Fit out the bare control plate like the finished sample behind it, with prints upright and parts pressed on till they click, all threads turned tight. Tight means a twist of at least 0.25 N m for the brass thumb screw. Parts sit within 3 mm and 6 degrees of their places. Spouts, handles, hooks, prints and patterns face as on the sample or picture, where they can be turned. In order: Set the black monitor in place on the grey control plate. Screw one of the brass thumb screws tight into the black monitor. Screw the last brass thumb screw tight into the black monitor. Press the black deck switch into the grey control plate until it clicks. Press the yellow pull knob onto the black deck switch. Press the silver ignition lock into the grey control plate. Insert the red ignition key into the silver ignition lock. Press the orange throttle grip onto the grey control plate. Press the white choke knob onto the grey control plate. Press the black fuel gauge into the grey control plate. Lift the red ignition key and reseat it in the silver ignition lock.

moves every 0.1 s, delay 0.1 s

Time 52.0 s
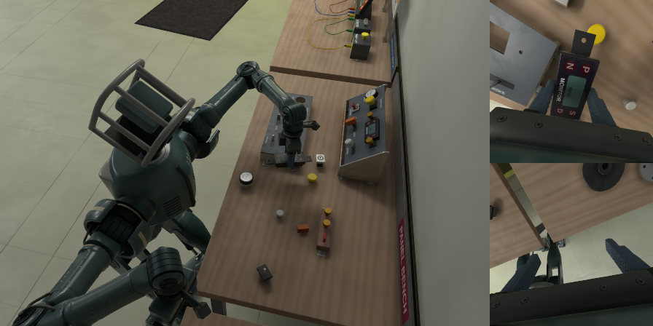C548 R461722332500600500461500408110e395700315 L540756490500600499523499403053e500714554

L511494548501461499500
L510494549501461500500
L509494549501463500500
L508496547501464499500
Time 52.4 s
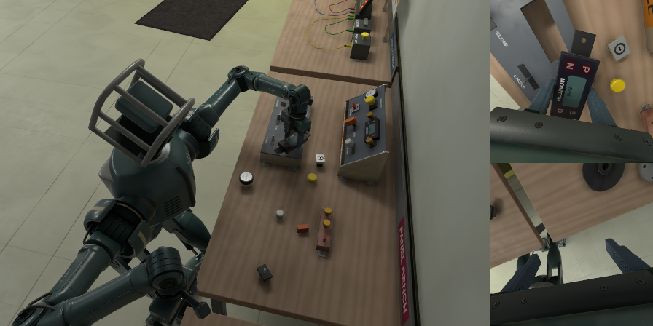C548 R461722332500600500461500408110e395700315 L545754511499600500573500431053e492723560

L508500542501467499500
L507504535501473499500
L504508522501481500500
L502510510500487500500
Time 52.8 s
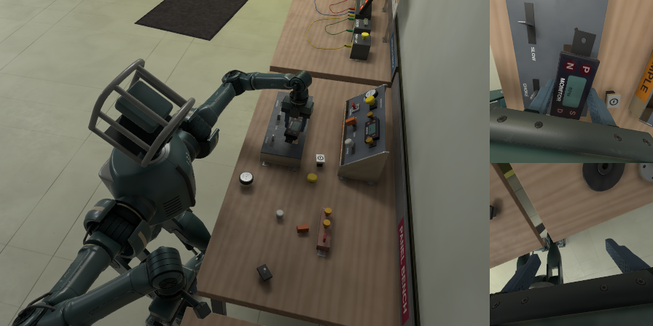C548 R461722332500600500461500408110e395700315 L548755528500600500595500470053e487729562

L501507503
hold
hold
hold
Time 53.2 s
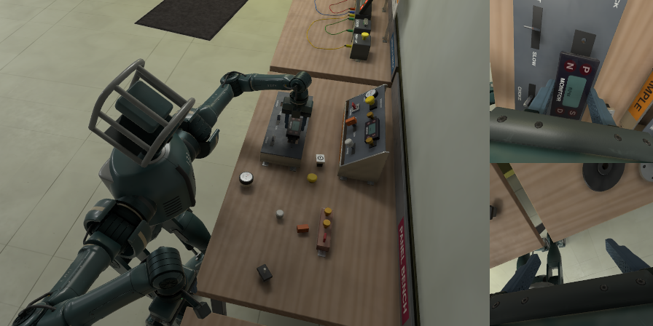C548 R461722332500600500461500408110e395700315 L548758530500600500597500477053e486729563

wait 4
L501503498
L502508497
L501509497
L500507499
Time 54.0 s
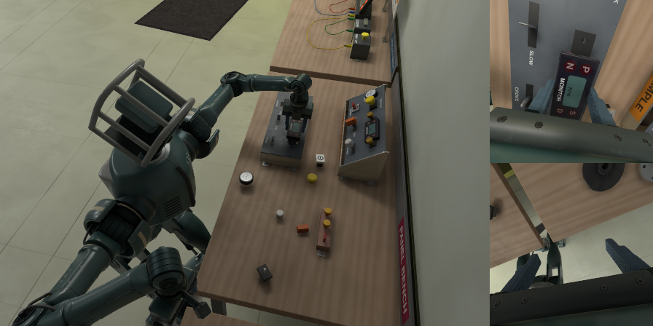C548 R461722332500600500461500408110e395700315 L549761529500600500597500477053e486729563

L500506500
L500506500500501500500
hold
hold
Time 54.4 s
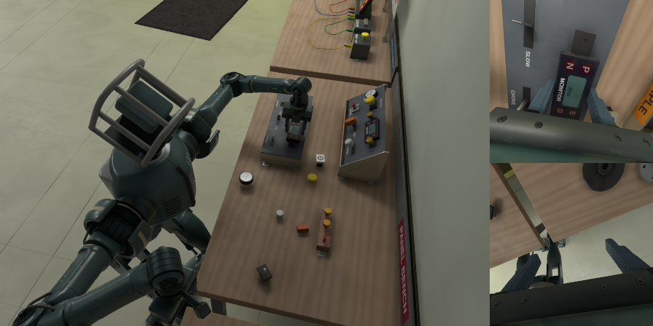C548 R461722332500600500461500408110e395700315 L549763529500600500597500477053e486730563

hold
L500504500
L500508500
L500509500
L500506500
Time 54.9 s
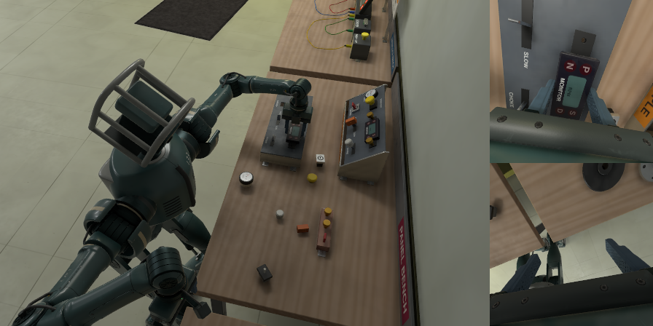C548 R461722332500600500461500408110e395700315 L549765529500600500597500477053e485731563

L500503500
hold
hold
L500500500500500500500
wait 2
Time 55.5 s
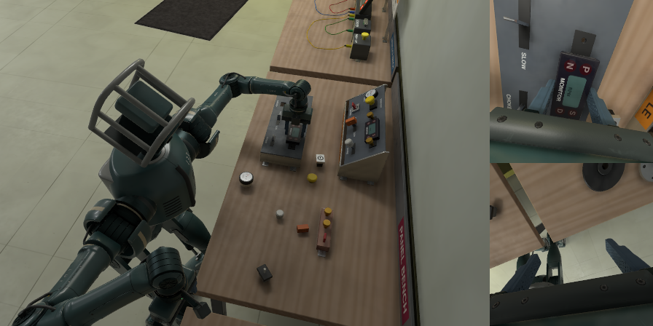C548 R461722332500600500461500408110e395700315 L549766529500600500597500477053e485731563

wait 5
L500500500500500500512
hold
hold
hold
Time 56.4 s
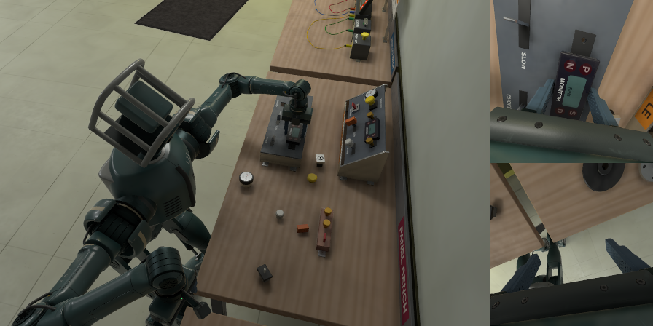C548 R461722332500600500461500408110e395700315 L549766529500600500597500477065e485731563

hold
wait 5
L500495500
L500489499500500500477
L501482492
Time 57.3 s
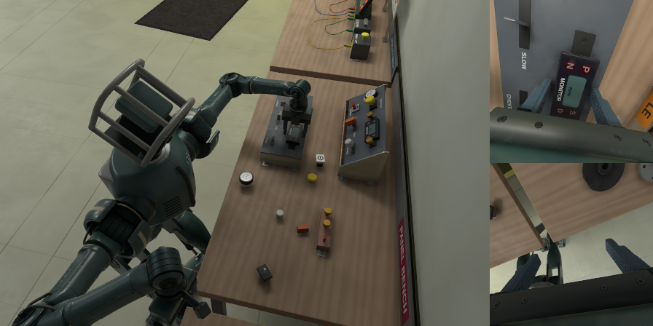C548 R461722332500600500461500408110e395700315 L549765529500600500597500477065e485730563

L504479482501501500500
L508484467501503500500
L510494455500504501500
L511500450499503501500
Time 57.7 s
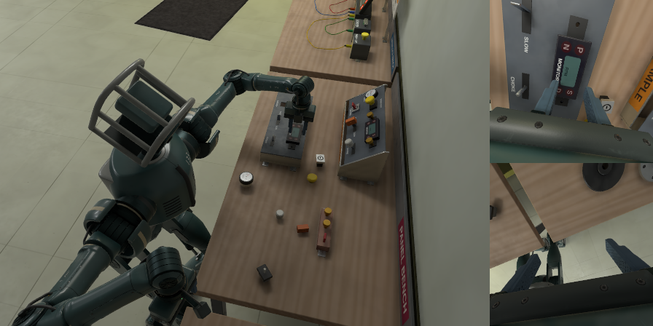C548 R461722332500600500461500408110e395700315 L551757518500600501596500474042e494722559

L511501449499503500500
L511502449500504500500e528474475
L511502449500504500500e528473471
L512502449499503499500
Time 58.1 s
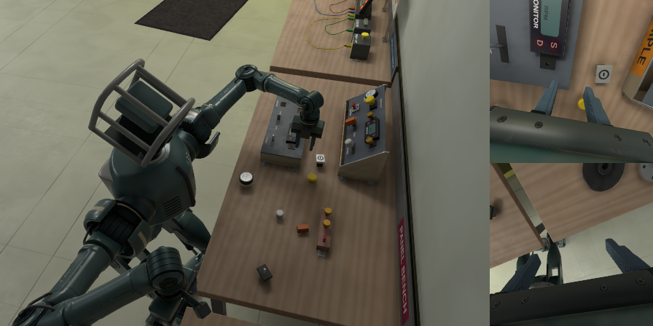C548 R461722332500600500461500408110e395700315 L556758496499600501595501469042e506710548

L511502450499503499500
L511502450499504500500
L511502449500504500500
L512502449500504500500
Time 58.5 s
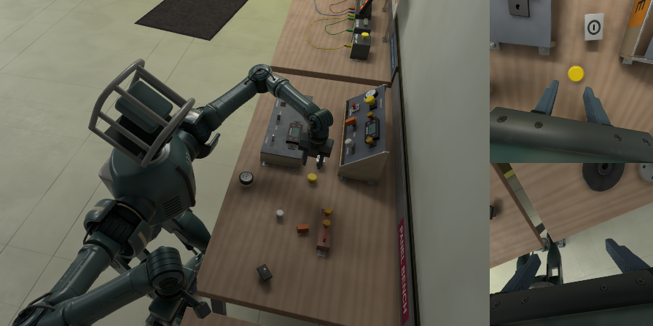C548 R461722332500600500461500408110e395700315 L561759474500600500593500464042e518704532

L511502450499503500500
L511502450499503500500
L511502451500504500500
L510501455500504499500e511496457
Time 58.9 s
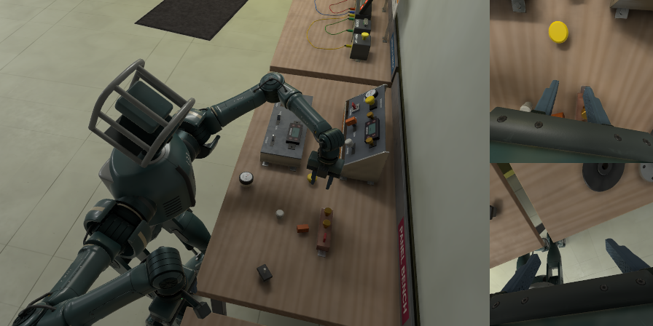C548 R461722332500600500461500408110e395700315 L566759452499600501591501459042e526702512

L508501461e507497463
L506501472499501500500
L504501481499501500500
L502500491
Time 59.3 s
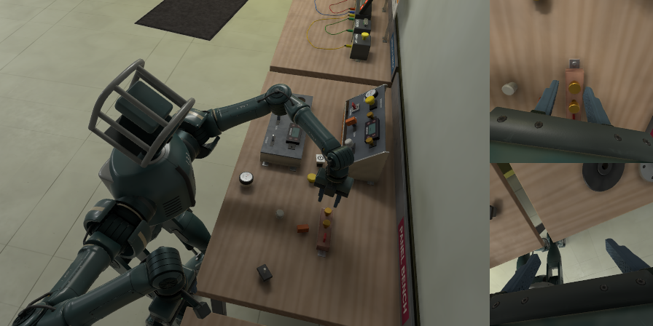C548 R461722332500600500461500408110e395700315 L569760437499600500590501456042e528701499

hold
L500500500
hold
L501501500
L501505500
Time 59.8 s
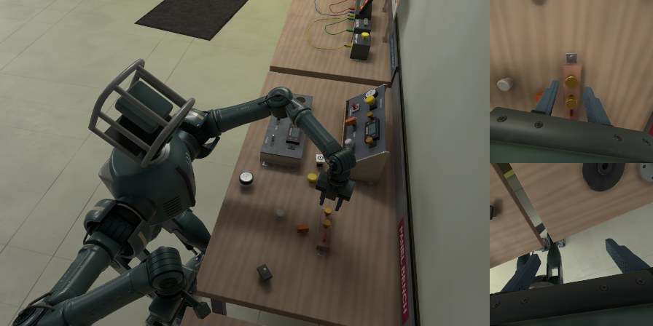C548 R461722332500600500461500408110e395700315 L569760436500600500590500456042e529701498

L500510500
L500515500
L500517500
L500515500
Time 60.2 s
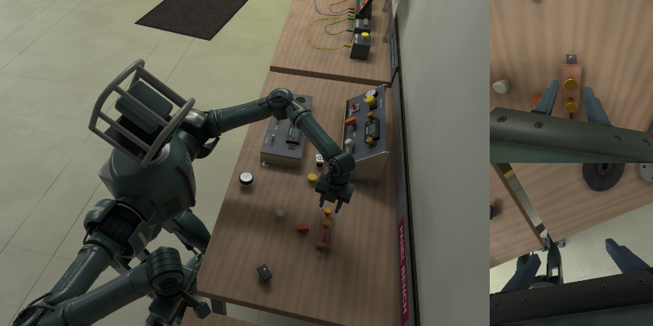C548 R461722332500600500461500408110e395700315 L569765436500600500590500456042e529704498

L500511500
L500506500
hold
hold
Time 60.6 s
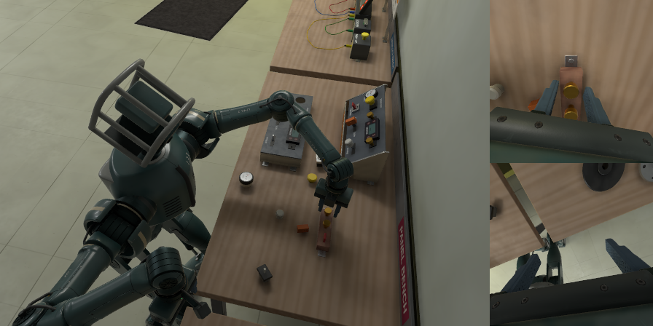C548 R461722332500600500461500408110e395700315 L570769436500600500590500456042e530705498

L500500499500501500460
L500500500500501500460
L500500500500500500460
L500499500500500500467
hold
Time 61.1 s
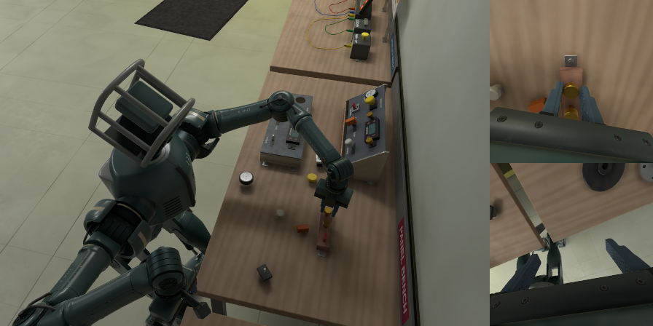C548 R461722332500600500461500408110e395700315 L570769436500600500590500456024e530705498

hold
L500500500
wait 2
L500492500500499500500
L500483502500498500500
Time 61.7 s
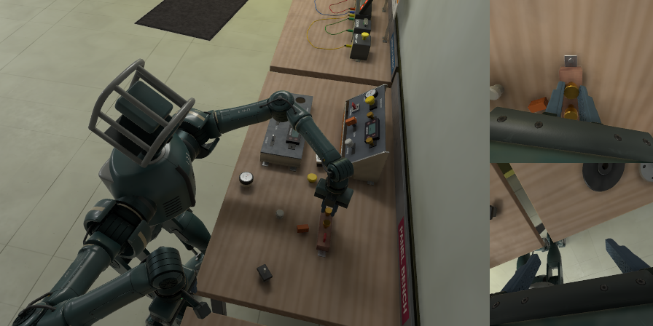C548 R461722332500600500461500408110e395700315 L570768436500600500590500456023e530705498

L498476510500495500500
L497476522500491500500
L495480538500487500500
L493488550500484500500
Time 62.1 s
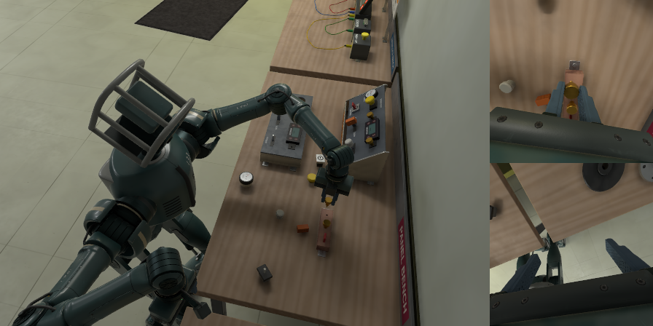C548 R461722332500600500461500408110e395700315 L568758445500600500595500467023e527700507

L492493555501482500500
L492495555501482500500e481499546
L492495554500483501500
L492495555500482501500
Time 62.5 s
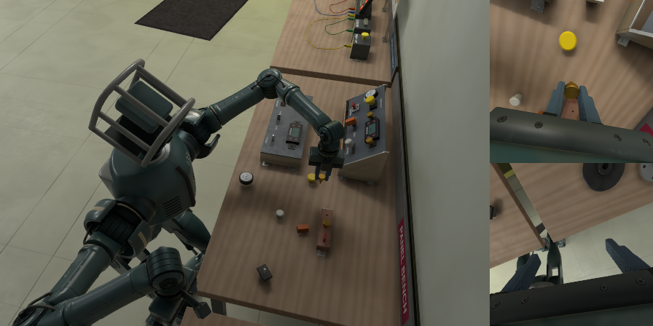C548 R461722332500600500461500408110e395700315 L565755469500600500600500493023e519701528

L492496555501482500500
L492496555501482500500
L492495554501483500500
L492495554501483500500
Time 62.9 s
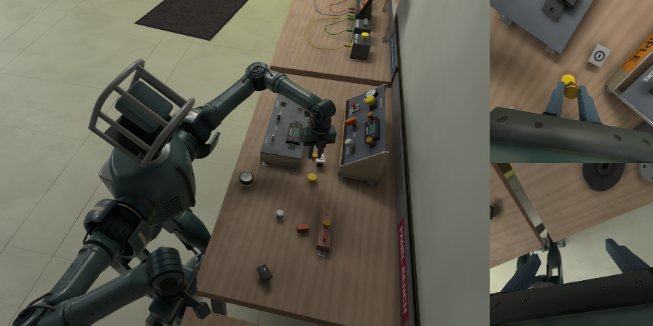C548 R461722332500600500461500408110e395700315 L561754492500600500598500520023e508707545

L492495555500482500500
L492495555500482500500
L492495555501482500500
L492495555501482500500
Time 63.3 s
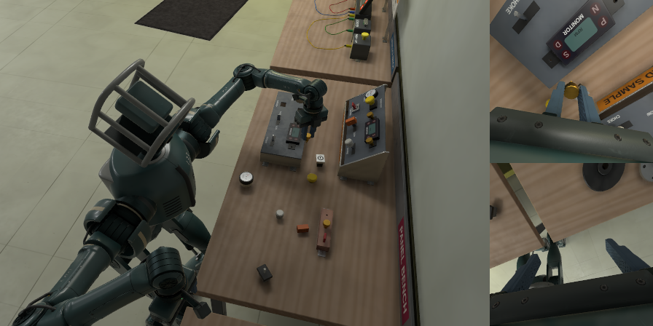C548 R461722332500600500461500408110e395700315 L557752516500600500589500546023e497717556

L492496555501482500500
L492497553500483500500
L494499545500486500500
L495502535501489500500
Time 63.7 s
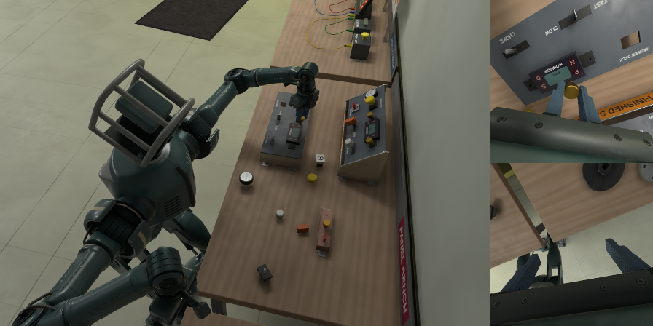C548 R461722332500600500461500408110e395700315 L554751538500600499575500566023e489726561

L497505527501491500500
L498510518501493500500
L499512510500495500500
hold
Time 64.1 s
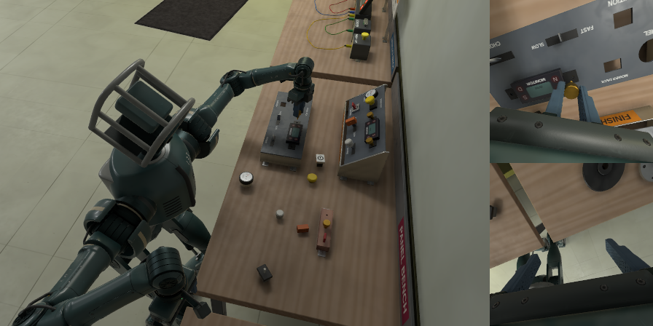C548 R461722332500600500461500408110e395700315 L553755547500600500567500574023e486730563

hold
hold
hold
L500503500
L501506500
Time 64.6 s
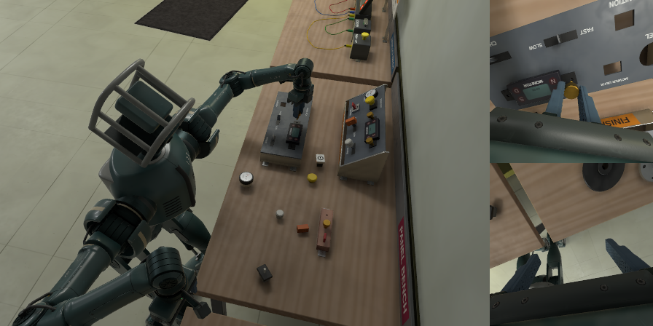C548 R461722332500600500461500408110e395700315 L553756547500600500567500574023e486730563

L500508500
L500507500
L500508500
L500508500
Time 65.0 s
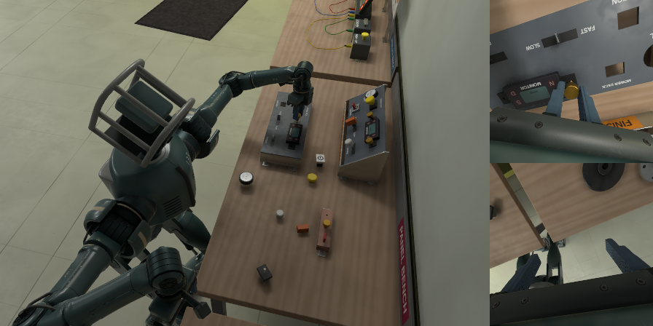C548 R461722332500600500461500408110e395700315 L553759547500600500567500574023e485731563

L500505500
L500502500
L500500500
hold
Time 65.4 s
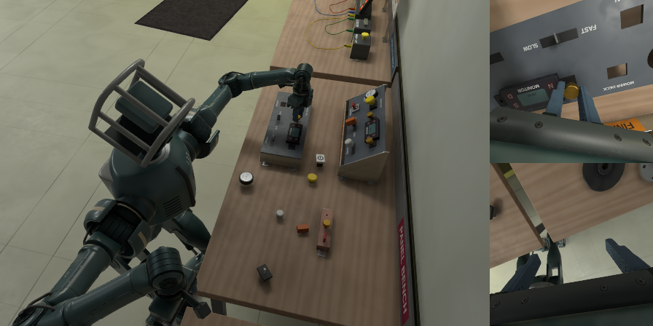C548 R461722332500600500461500408110e395700315 L553761547500600500567500574023e484731563

hold
L500501500
L500503500500503500500
L500503500500519500500
L500502500500536501500
L500502500501544501500
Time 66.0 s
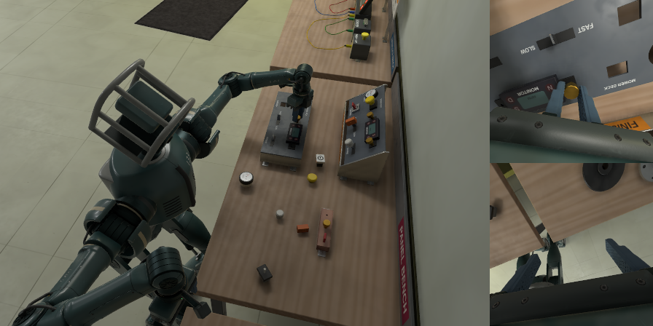C548 R461722332500600500461500408110e395700315 L553761547500600500580500560023e484731563

L500502500500546500500
L500502500500546500500
L500502500500546501500
L500502499500546501500
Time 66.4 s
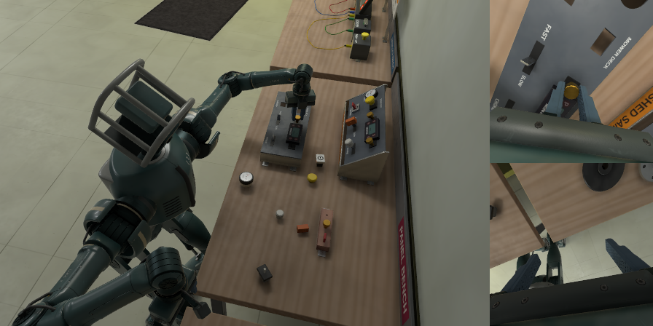C548 R461722332500600500461500408110e395700315 L553761547500600500600500496023e484730564

L500502499500546501500
L499502499500546501500
L499502500500547501500
L499502499500547501500
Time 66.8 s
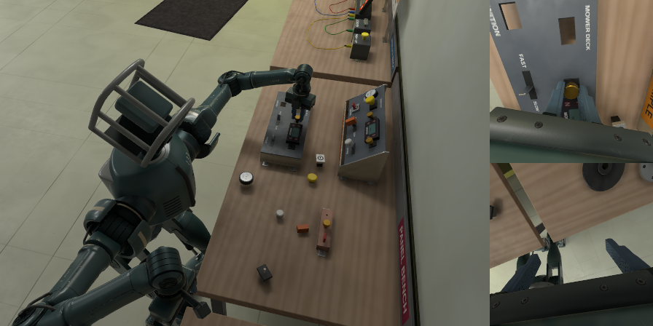C548 R461722332500600500461500408110e395700315 L553761547500600501575500434023e484730564

L500502499500546501500
L500502499500546501500
L499502499500546501500
L499502499500546501500
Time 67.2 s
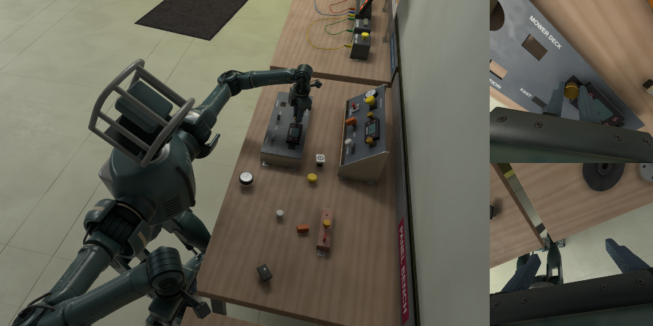C548 R461722332500600500461500408110e395700315 L553761547501600500516500401023e483729564

L499502499500547501500
L499502499500547501500
L500502499500546501500
L500502499500546502500
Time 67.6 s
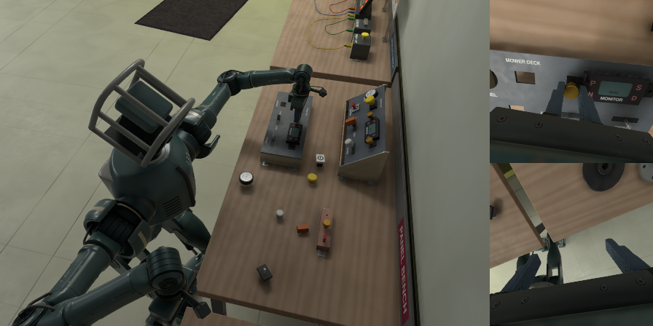C548 R461722332500600500461500408110e395700315 L553761547501600500449501414023e483729564

L500502499500547501500
L500502499500547501500
L500502499500546501500
L500502499500546501500
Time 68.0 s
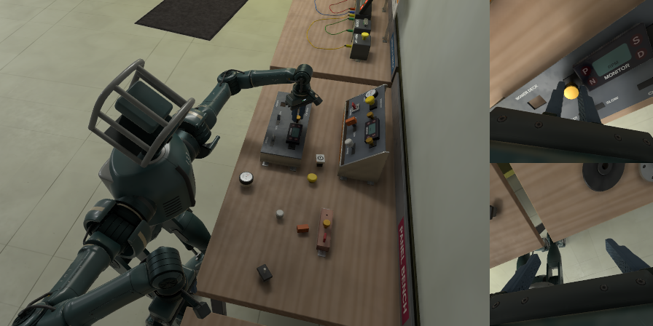C548 R461722332500600500461500408110e395700315 L553761547500600501406500466023e483728564

L500502499499546501500
L500502499499547501500
L500502499500546501500
L500502499500546501500
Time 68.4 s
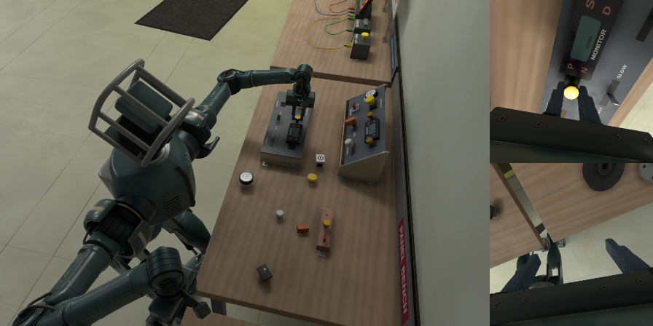C548 R461722332500600500461500408110e395700315 L553761547500600500406500533023e483728564

L500502499500546501500
L500503499500547501500
L500502499499547501500
L500502499500546501500
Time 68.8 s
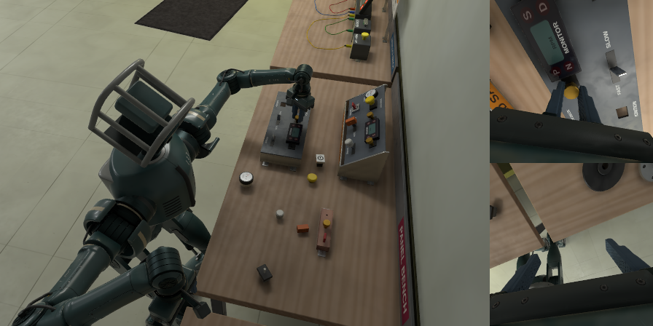C548 R461722332500600500461500408110e395700315 L553761547501600501448500586023e483728564

L500502499500545501500
L500502499500531501500
L500502499500513501500
hold
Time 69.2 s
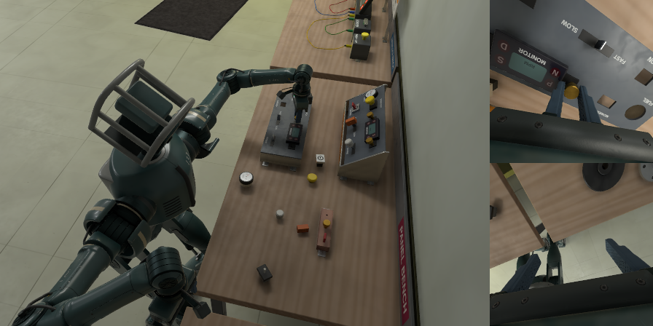C548 R461722332500600500461500408110e395700315 L553761547500600500498500600023e483727564

hold
L500500500500500500510
L500500500500500500509
hold
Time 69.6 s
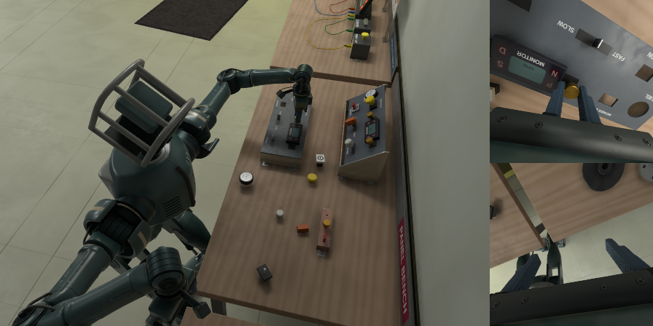C548 R461722332500600500461500408110e395700315 L553761547500600500500500600028e483727564

hold
L500500500500498500500
L500501500500480500500
L500502499500457500500
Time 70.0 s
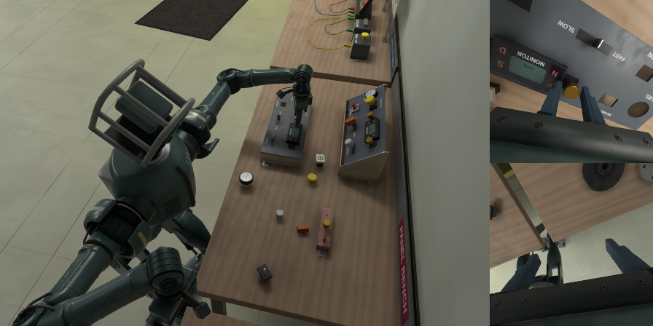C548 R461722332500600500461500408110e395700315 L553761547500600500495500600032e483727564

L500501499500444500500
L500500500500442500500
L500500500500442499500
L500500500500442499500
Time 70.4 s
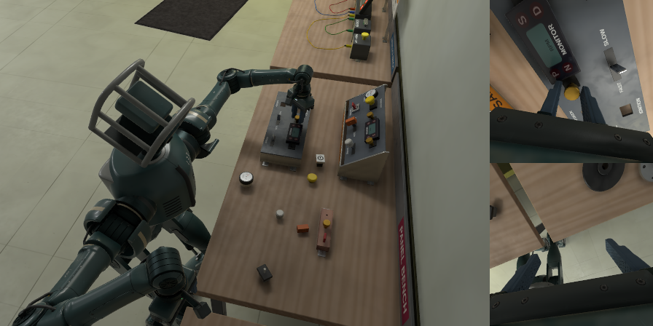C548 R461722332500600500461500408110e395700315 L553762547500600500424500566032e483727564

L500500500500441500500
L500500500500441500500
L500500500500442499500e499502500
L500500500500442499500
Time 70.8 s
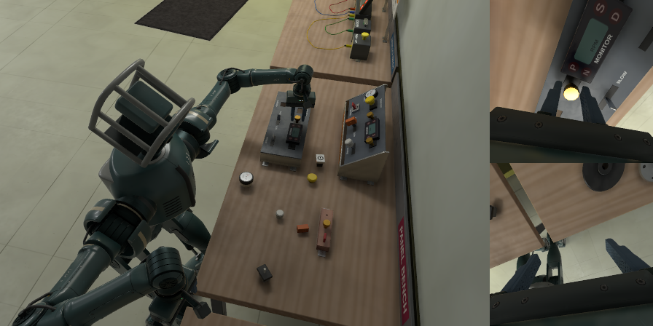C548 R461722332500600500461500408110e395700315 L553762547500600500401500484032e483727564

L500499500500442500500
L500499500500442500500
L500500500501441500500
L500500500501441500500
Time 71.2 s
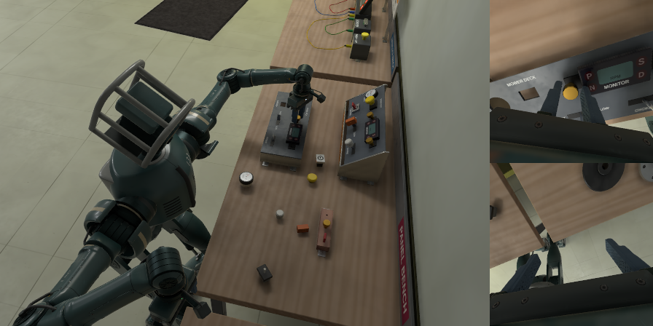C548 R461722332500600500461500408110e396700315 L553761547500600500449500414032e483727564

Re500500499 L500500500500442499500e500503500
L500500500500442499500
R500500500 L500499500500441499500
L500500500500441500500
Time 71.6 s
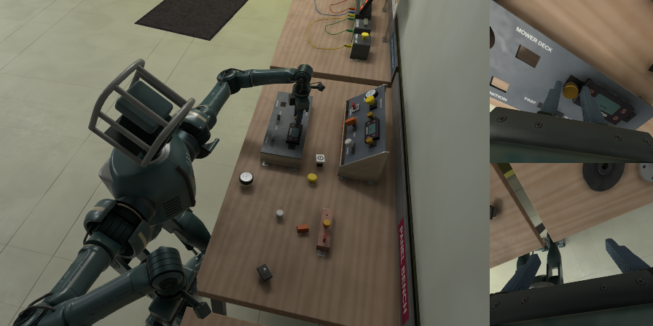C548 R461722332500600500461500408110e396700315 L553762547500600500532500405032e483727564

L500500500500441500500
L500500500500442500500
L500500500500442500500
L500500500500441500500
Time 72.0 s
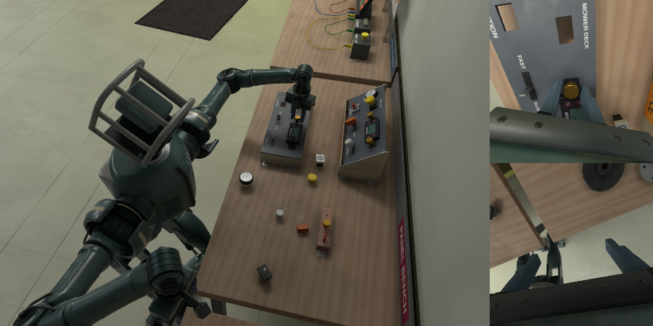C548 R461722332500600500461500408110e396700315 L553761547500600500593500464032e483727564

L500500500501442500500e500502500
L500500500501443500500
L500499500500461499500
L500499500500484500500
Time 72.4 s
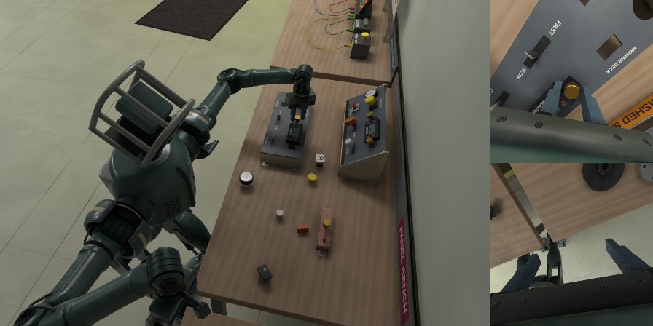C548 R461722332500600500461500408110e396701315 L553761547500600501589500545032e483727564

hold
L500501500500500500500
hold
L500500500500500500468
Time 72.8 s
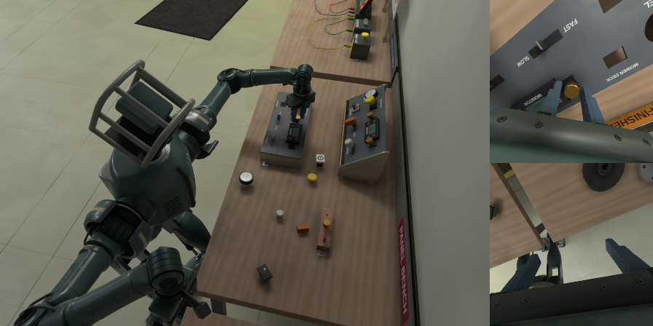C548 R461722332500600500461500408110e396701315 L553761547500600500586500551032e483727564

hold
hold
hold
L499500500500502500500
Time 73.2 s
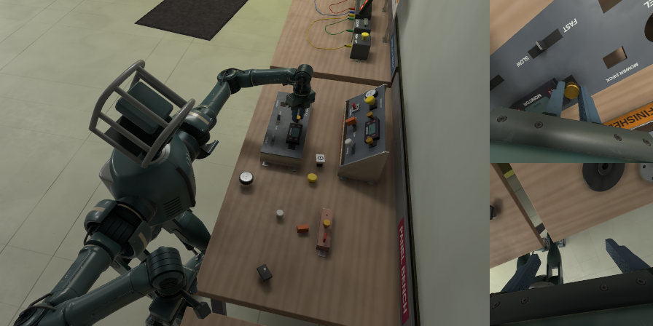C548 R461722332500600500461500408110e396701315 L553761547500600500586500551023e483727564

L499500500500518500500
L499500500500540500500
L500500500500552501500
L500500500500554501500
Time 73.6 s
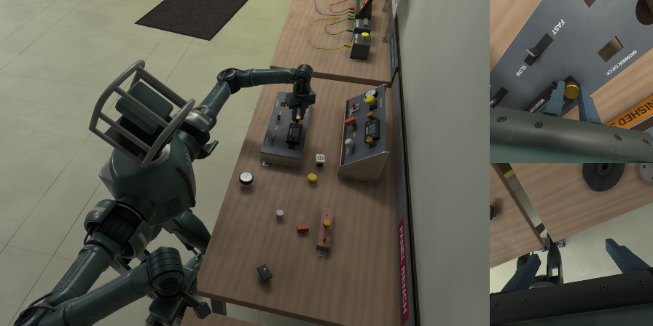C548 R461722332500600500461500408110e396701315 L553761547500600501599500514023e483727564

L500500500499554500500
L500500500499554501500
L500500500500554501500
L500500500500554500500
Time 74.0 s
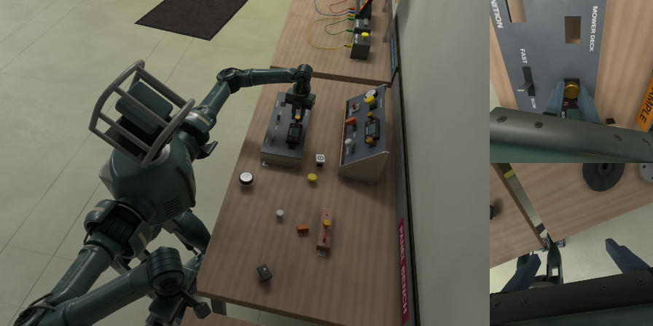C548 R461722332500600500461500408110e396701315 L553761547500600500579500438023e483726564

L500500500500554500500
L500500499500554500500e501502501
L501500499500554500500
L501500499500555501500
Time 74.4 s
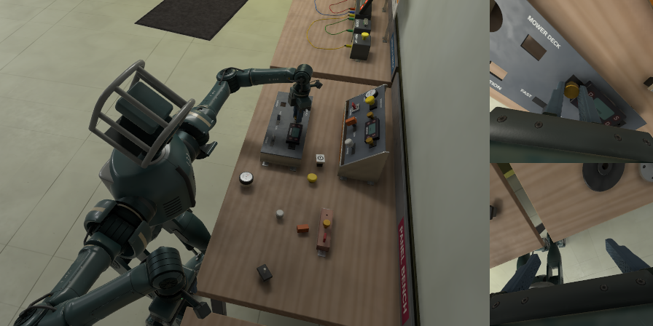C548 R461722332500600500461500408110e396701315 L553761547500600500511500401023e483727564

L501500499500555501500
L500500499500554500500
L500500499500554500500
L500500498500555501500
